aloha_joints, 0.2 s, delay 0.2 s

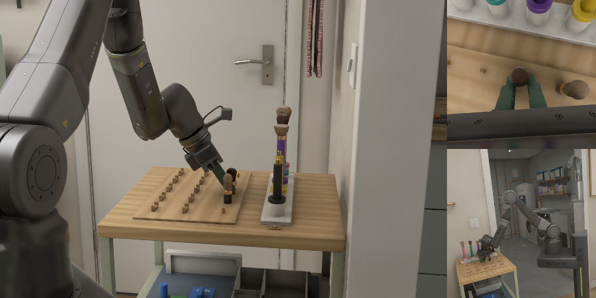R joints -34 53 95 -62 33 -62, 605 202 25, 46 -28 -84, -51 -86 0, 17. Torso joints 436. Base. Camera -149 -686 416, 62 74 -25, 77 -64 0
[-0.596, 0.927, 1.652, -1.087, 0.582, -1.074, 0.15, 0.436, 0.000, 0.000, 0.000]

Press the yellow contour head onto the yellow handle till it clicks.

[-0.605, 0.815, 1.636, -0.932, 0.655, -1.254, 0.00, 0.436, 0.000, 0.000, 0.000]
